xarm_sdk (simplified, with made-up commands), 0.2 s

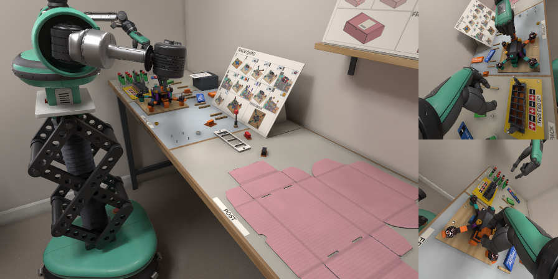R 388 47 107, 1 2 -100, -3 100 2, 13, tips 15 28 124, 15 66 125, 7 45 64, -10 43 57, -21 41 52. L 384 354 185, 0 0 -100, -64 77 -1, 21, tips 15 -22 125, 16 -72 125, 6 -44 75, -10 -40 66, -21 -39 60. Base. Camera 2 -1163 494, 40 79 -47, 89 -46 -1
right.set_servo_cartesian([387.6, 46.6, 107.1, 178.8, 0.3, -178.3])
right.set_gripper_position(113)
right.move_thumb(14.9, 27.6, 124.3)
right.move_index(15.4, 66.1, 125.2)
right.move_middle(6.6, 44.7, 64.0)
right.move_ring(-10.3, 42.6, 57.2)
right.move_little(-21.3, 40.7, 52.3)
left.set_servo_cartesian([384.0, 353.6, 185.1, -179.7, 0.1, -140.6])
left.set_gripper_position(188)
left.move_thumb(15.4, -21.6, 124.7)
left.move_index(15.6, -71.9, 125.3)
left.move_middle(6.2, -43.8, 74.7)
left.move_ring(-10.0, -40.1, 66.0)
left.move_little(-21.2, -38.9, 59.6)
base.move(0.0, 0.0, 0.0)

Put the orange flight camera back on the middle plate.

right.set_servo_cartesian([389.8, 44.7, 104.8, 178.7, 0.4, -178.3])
right.set_gripper_position(0)
right.move_thumb(15.4, 35.6, 122.4)
right.move_index(16.3, 58.5, 123.4)
right.move_middle(6.6, 44.8, 64.0)
right.move_ring(-10.4, 42.7, 57.2)
right.move_little(-21.1, 40.7, 52.2)
left.set_servo_cartesian([383.8, 353.6, 185.1, -179.7, 0.1, -140.6])
left.set_gripper_position(184)
left.move_thumb(15.5, -21.6, 124.8)
left.move_index(15.5, -70.9, 125.4)
left.move_middle(5.4, -43.8, 75.2)
left.move_ring(-10.1, -40.1, 66.5)
left.move_little(-20.8, -38.9, 59.7)
base.move(0.1, 0.0, 0.0)
